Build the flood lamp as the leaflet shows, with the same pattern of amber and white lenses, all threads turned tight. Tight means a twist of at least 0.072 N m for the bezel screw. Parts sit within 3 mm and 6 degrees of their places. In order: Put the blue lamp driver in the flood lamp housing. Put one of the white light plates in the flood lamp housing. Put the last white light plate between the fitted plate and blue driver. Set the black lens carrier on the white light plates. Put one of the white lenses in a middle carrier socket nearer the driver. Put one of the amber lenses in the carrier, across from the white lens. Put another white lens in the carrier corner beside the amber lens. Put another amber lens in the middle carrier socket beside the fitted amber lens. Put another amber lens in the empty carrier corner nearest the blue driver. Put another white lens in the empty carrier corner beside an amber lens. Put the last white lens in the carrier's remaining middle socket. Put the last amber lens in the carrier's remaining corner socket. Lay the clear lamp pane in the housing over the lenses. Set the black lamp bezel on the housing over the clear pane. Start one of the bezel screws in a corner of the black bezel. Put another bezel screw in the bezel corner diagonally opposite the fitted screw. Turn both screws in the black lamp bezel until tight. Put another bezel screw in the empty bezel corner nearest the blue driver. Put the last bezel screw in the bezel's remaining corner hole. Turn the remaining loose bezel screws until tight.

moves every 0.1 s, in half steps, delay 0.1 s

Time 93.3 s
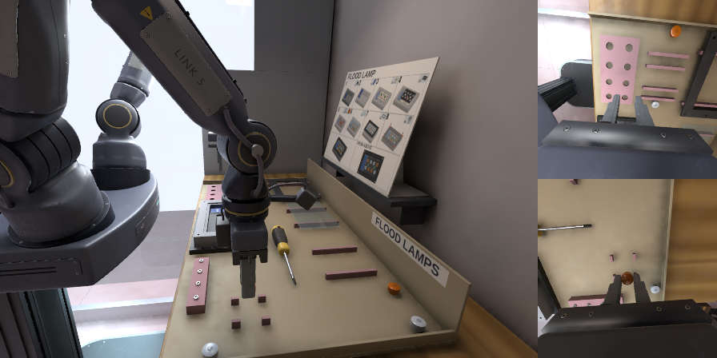C517 R489573350500600500515499401021e445453327 L463564480500600500599500515026e410449493

R464492601500502500500
R463496604
R462496602
R462496602502502499500
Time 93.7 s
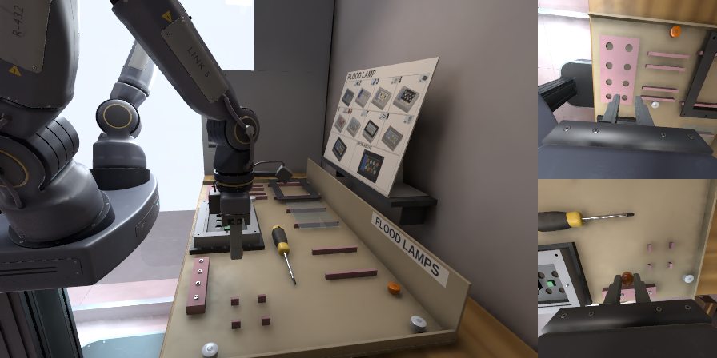C517 R483572369501600499514499401021e447451337 L463565480500600500599500515026e410449493

R462498602
R462498602501502502500
R462498602501502502500
R464496601
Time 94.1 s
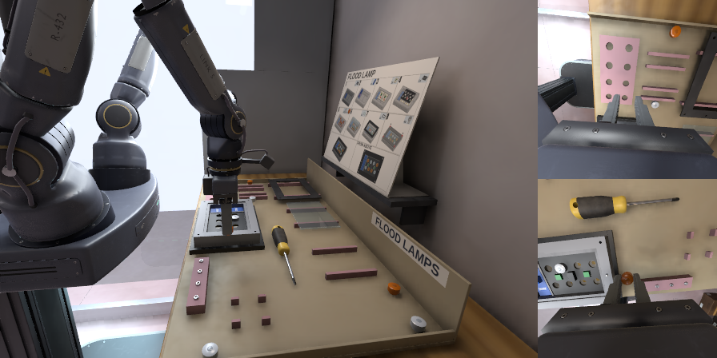C517 R475572390500600499513499401021e450451350 L463565480500600500599500515026e410449493

R463496604502502499500
R463498599e512510566
R465504599
R472518580500502500500
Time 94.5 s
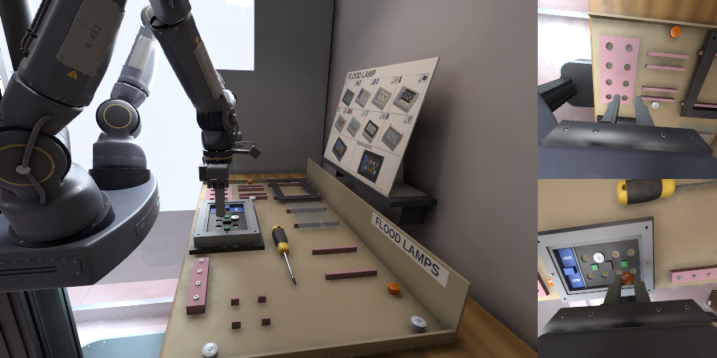C517 R468572411500600500512500401021e452453364 L463564480500600500599500515026e410449493

R479532558
R487536531
R493532509
R497518499
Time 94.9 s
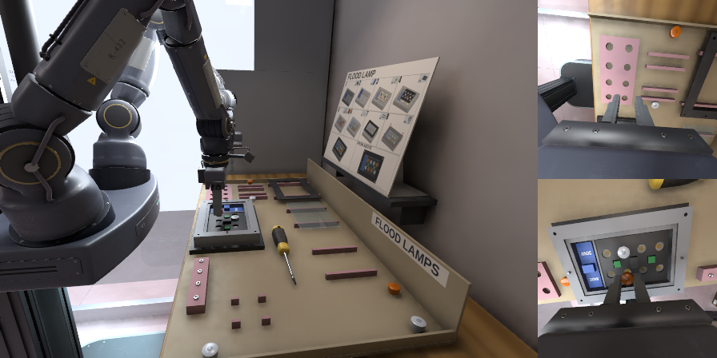C517 R466579420500600499511499401021e455457375 L463565480500600500599500515026e410449493

R499506498
hold
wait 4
R498498496
hold
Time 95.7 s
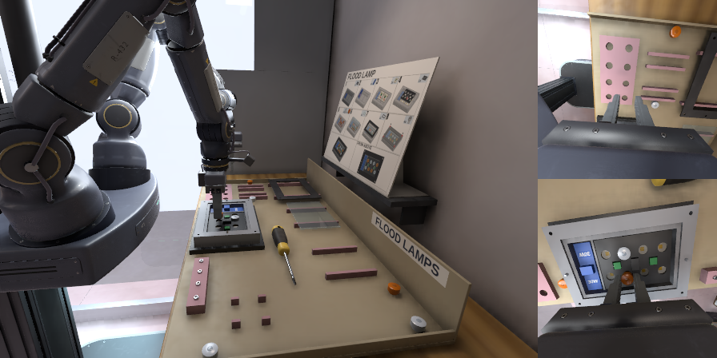C517 R466580420500600500511499401021e455457375 L463565480500600500599500515026e410449493

hold
R499500498
hold
R499502498
R497504499
R497508499
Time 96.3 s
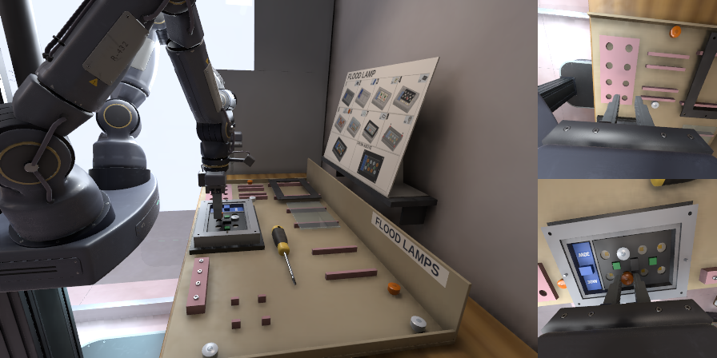C517 R466580419500600500511499401021e456457376 L463565480500600500599500515026e410449493

R497510499
R499508498
R499508498
R499506498
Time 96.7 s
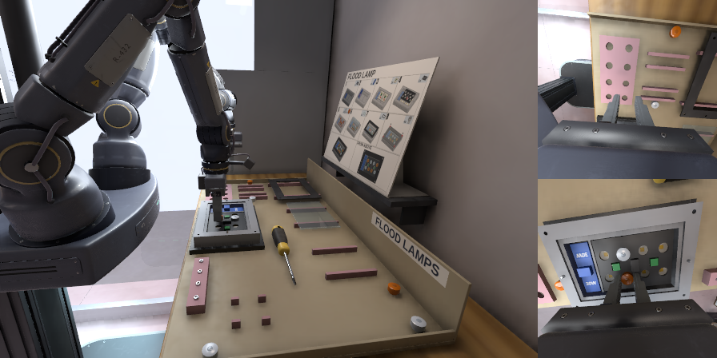C517 R466582419500600500511500401021e456458377 L463565480500600500599500515026e410449493

R497504499
R498502501502500499504
hold
R499500498500500500500
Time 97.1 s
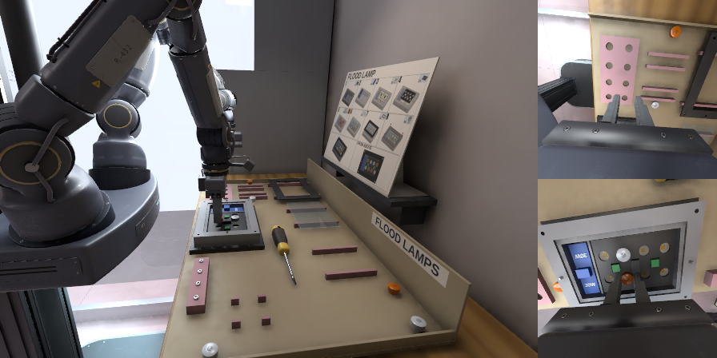C517 R466583419501600500511500401021e456458377 L463565480500600500599500515026e410449493

hold
hold
hold
hold
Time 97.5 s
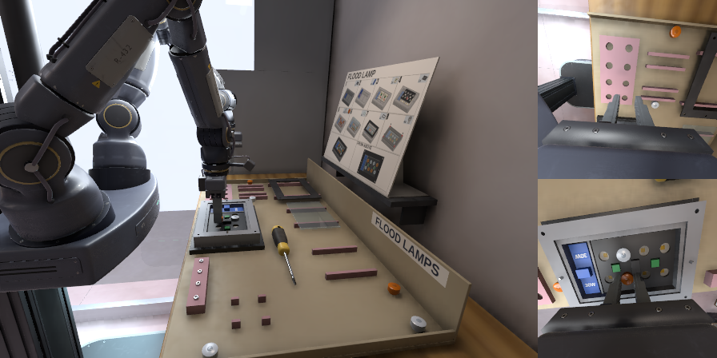C517 R466583419500600500511500401025e456459378 L463565480500600500599500515026e410449493

hold
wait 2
R497482499
R498464494500498500507
R502450473500488500500
